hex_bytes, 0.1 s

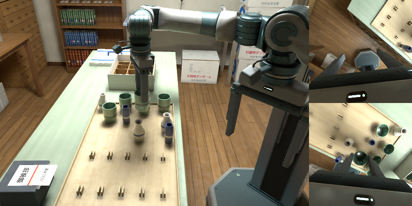R -46 474 821, 0 100 0, -33 0 95, 56. L 234 376 429, 0 100 0, -68 0 73, 128. Base. Camera 632, 0 53 85, 100 0 0

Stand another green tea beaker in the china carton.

7F992D7E18047E87BE9F8800800800800800800000800800800
